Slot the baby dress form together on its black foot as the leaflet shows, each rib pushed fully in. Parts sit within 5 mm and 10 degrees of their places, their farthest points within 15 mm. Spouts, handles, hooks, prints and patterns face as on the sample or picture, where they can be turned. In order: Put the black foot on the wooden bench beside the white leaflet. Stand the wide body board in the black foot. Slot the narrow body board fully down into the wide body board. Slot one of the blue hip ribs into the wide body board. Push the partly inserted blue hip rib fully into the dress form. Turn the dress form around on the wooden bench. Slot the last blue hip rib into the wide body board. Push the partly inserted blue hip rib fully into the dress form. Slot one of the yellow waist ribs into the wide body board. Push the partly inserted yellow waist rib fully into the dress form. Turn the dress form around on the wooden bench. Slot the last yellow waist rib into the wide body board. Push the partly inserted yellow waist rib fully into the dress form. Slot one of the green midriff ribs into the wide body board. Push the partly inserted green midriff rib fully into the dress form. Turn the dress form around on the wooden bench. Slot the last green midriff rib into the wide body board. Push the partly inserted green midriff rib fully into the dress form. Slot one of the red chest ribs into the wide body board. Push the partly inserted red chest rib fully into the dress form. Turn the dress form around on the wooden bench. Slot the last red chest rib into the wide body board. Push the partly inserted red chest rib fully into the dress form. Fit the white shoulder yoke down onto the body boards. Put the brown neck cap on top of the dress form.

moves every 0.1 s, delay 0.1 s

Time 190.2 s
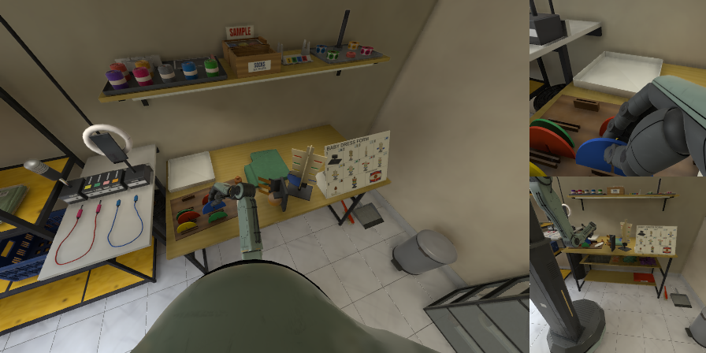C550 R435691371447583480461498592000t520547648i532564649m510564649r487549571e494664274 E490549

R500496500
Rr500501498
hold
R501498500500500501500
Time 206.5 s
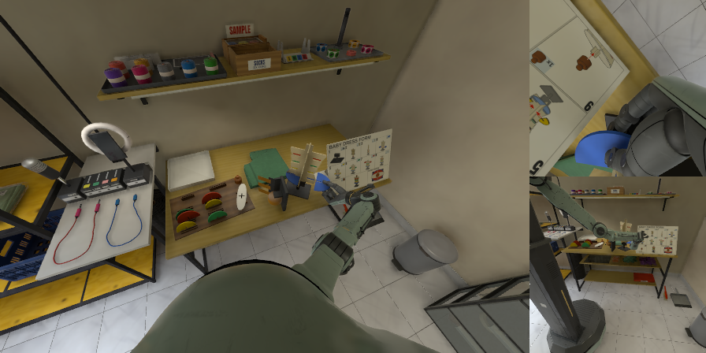C550 R583689399445502583498600496000t519544647i531561649m508563649r487552567e551641292 E490549

Re498520498
R500500500e499518499
Re500514499
Re500510500
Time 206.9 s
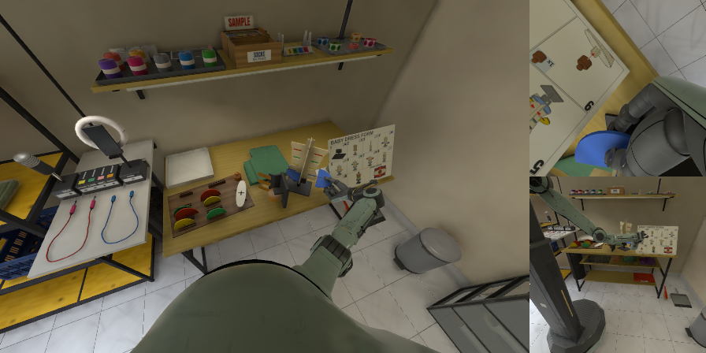C550 R583682399445502583498600496000t519544647i531561649m508563649r487552567e550641291 E490549

hold
hold
hold
hold
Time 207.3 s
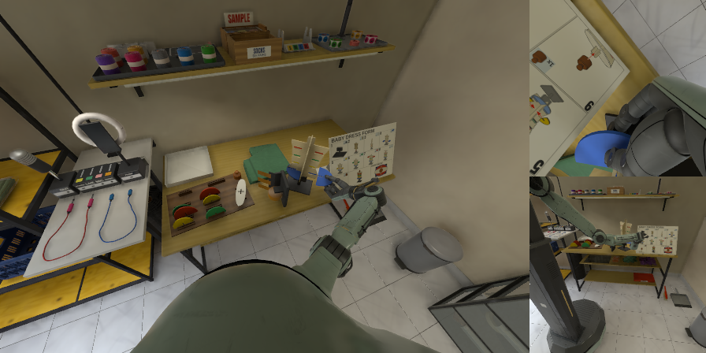C550 R583680399445502583498600497000t519544647i531561649m508563649r487552567e550641291 E490549

R508501497
R517501493499499501500
R525500491
R528500490t505521492i497488494m499491495
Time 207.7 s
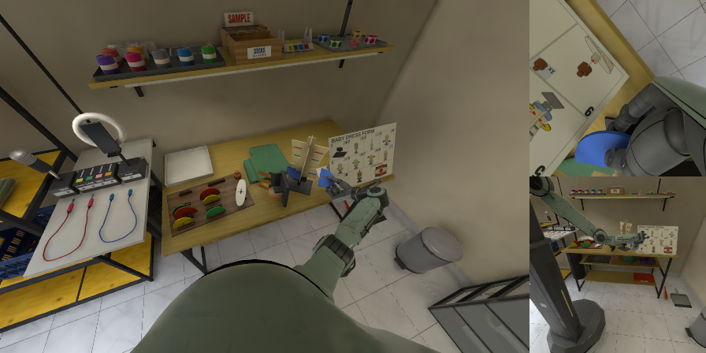C550 R588681397444502583497600496000t519544647i530561649m508563649r487552567e555636292 E490549

R527500491t505520493
R522500493t506519493m499492496
R507500498499500500500i496489495
R490500504
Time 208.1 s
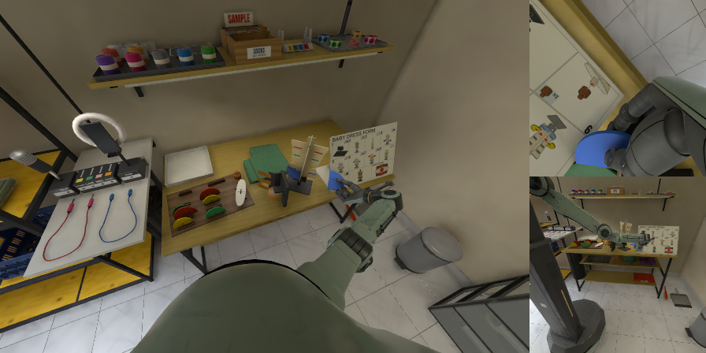C550 R598681393444501583497600496000t519544647i531560649m508563649r487552567e562629293 E490549

R477497509499500498500
R470493511499500496500
R468492511498500495500
R466493512499500496500
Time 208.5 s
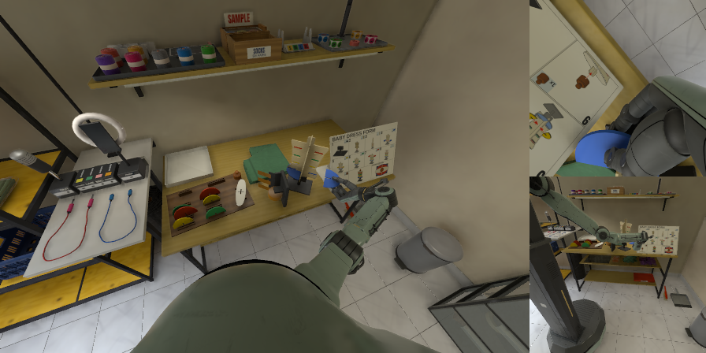C550 R588679397444505583501600494000t519544647i529561649m508563649r487552567e552639291 E490549

R459497515
R458501515t505520493i498488495
R473501509t504521492i498487494m499491495
R495502501501499502500t503525490i497484493
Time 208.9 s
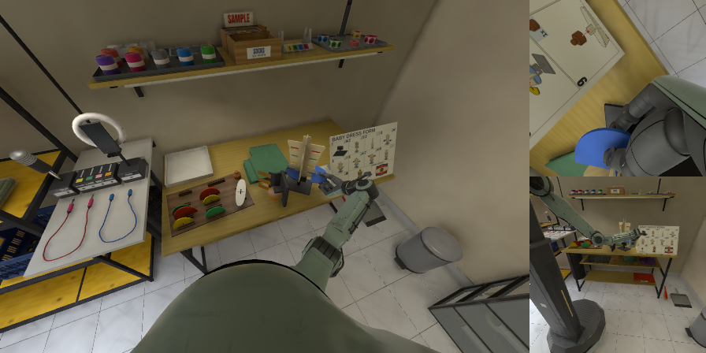C550 R573678403444508583504600493000t523543648i530562649m508561647r487552567e542646291 E490549

R518506494502499505500t501528488i496482491m499491495
R531508490502499506500i496483492
R525504491t501526489
R514502494500501501500t502528488i497482492m500490495
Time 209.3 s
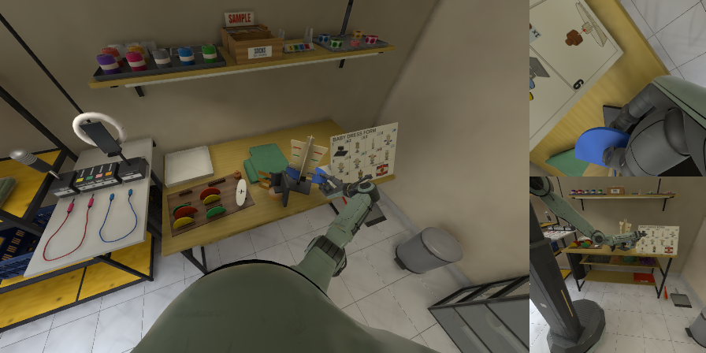C550 R580680400443502582497600495000t521544647i528562649m507561648r487552567e549641292 E490549

R506500497
Rt502528488
R506500498i493484492m500489494
R514501496
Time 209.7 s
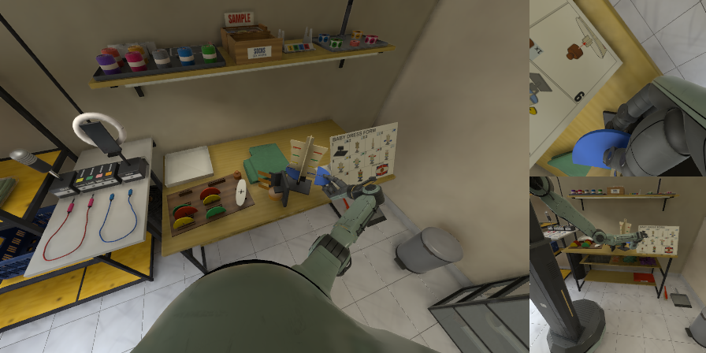C550 R581680400443502582497600495000t520543648i534559649m507562649r487552567e550641292 E490549

R521501493501500500500m500488493
R525501491t503521492i495488494m500491495
R527501490t504519493i496489495m499492496
R526500491t504520493
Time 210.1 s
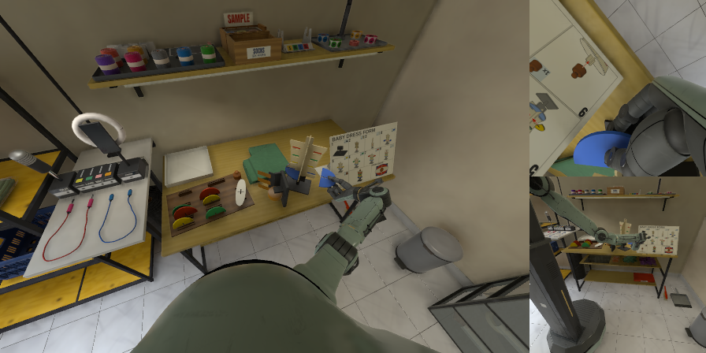C550 R590681396443501582497600496000t519543647i531560649m509563649r487552567e557634292 E490549

R519500494500500499500t504519493
R503500499
R487499504
R475495509499501497500
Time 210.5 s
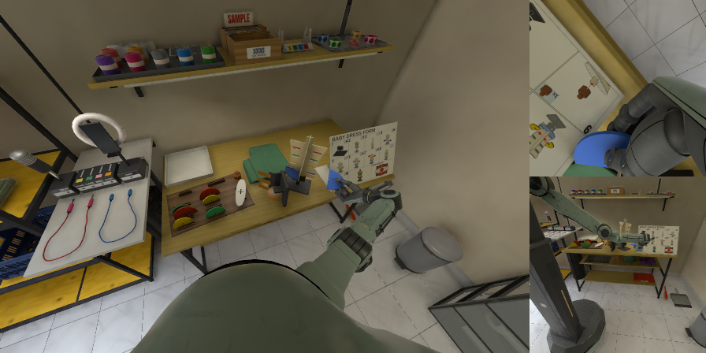C550 R595681395443502582497600496000t519543648i531560649m508563649r487552567e558633292 E490549

R469492511499501496500
R467491511499500496500t505520492i496488494m499491495
R463494513499500497500t505519493
R458499515
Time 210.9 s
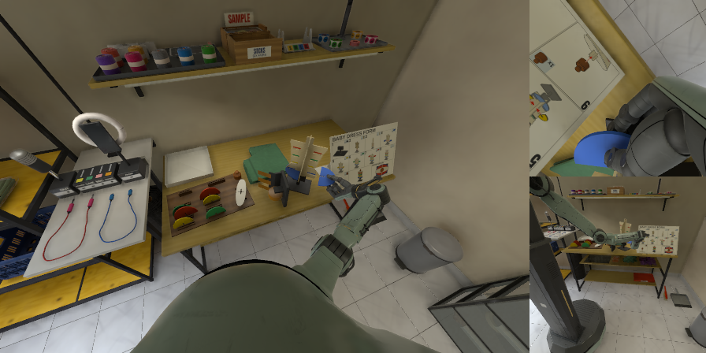C550 R582678399444507583503600494000t519543647i531560649m508563649r487552567e546643291 E490549

R467501511t505522492i496488494
R485501505t505526490i495486493m499490495
R507505498501499503500t504530488i495484492m499491495
R526509492503499506500
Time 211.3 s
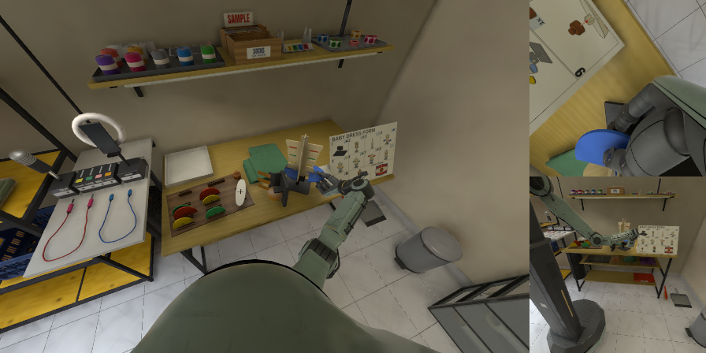C549 R572678403444507583503600494000t520543648i528561649m507561648r487552567e543645291 E490549

R528508491502500505500t504526489i499485493m500491495
R518503493501500502500t505528488i500483492m500490495
R509500496
hold
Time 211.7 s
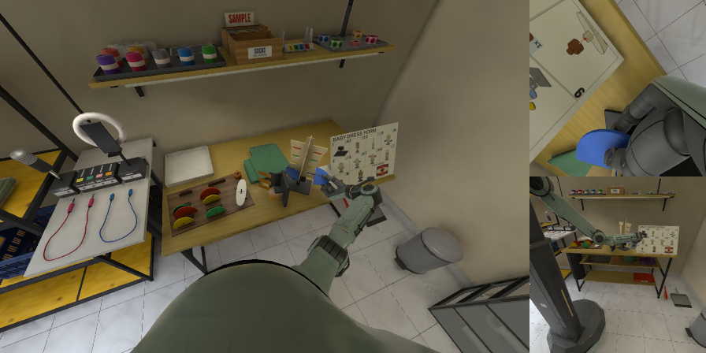C550 R579680400443501582498600497000t520544648i528561649m508561648r487552567e548642291 E490549

hold
R506494498
R508485497
R508478488
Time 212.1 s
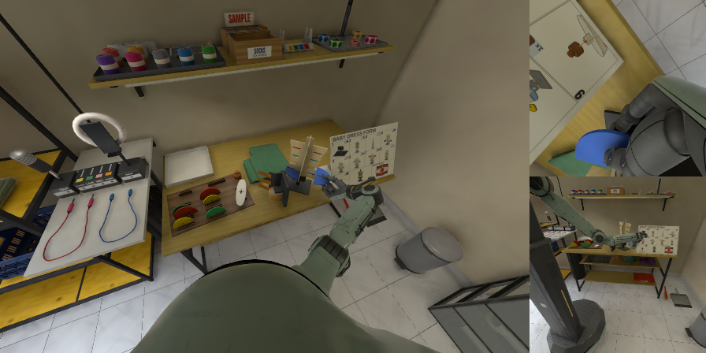C550 R580679399443502582498600496000t520544648i528561649m508562648r487552567e549642291 E490549

R506475475t504528488
R500480462500499500500t504526489i498484493m499490495
R496484453501498498500t504528488i498483492m499489494
R489486454501497495500
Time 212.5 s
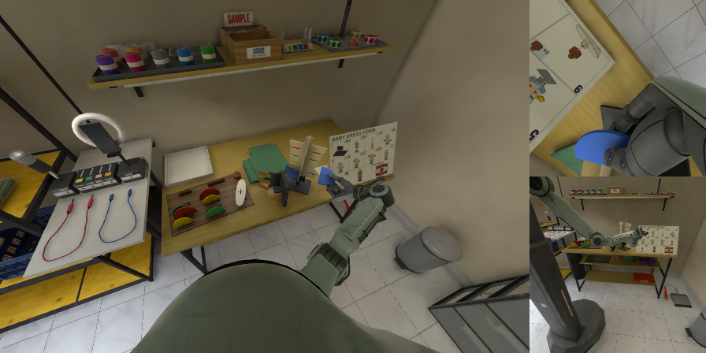C550 R581669387443503582499600496000t520543648i531560649m509562649r487552567e545649281 E490549

R481485459501496493500
R474483468500494490500t504529487
R465480478500493487500
R458479487501493486500
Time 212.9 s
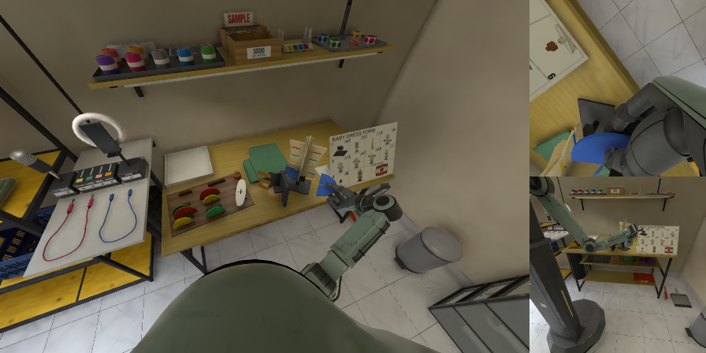C550 R570661370439513578516599496000t519543647i534558648m510563649r487552567e535657273 E490549

R454479494501493485500t506529488m497487493
R451479500501492484500
R449480504501492484500
R449482507501492484500
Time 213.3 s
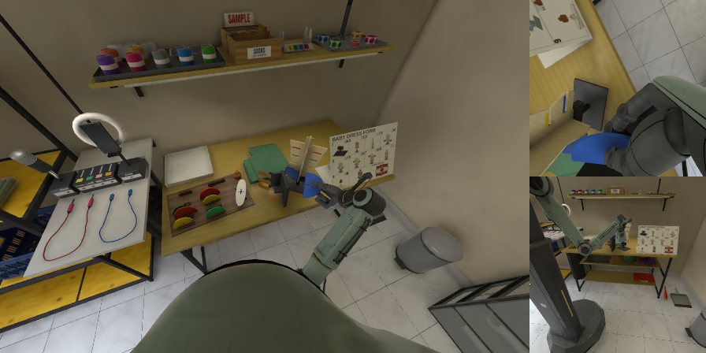C550 R552654369437525573537593499000t519543648i534558648m510563649r487552567e525661272 E490549

R448484509502492484500
R448486511502493485500t506525490i492487493m497489494
R448488511502493485500t506520493i492489495m497491496
R448490512502493485500
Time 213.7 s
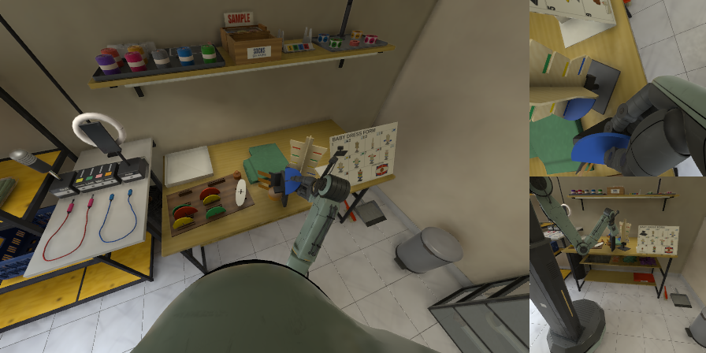C550 R529648372437540567558581506000t519543648i532559649m509563649r487552567e515662275 E490549

R448493512502493485500i496489495
R449495512501493485500m500493496
R450499512501493485500
R450502513502493485500
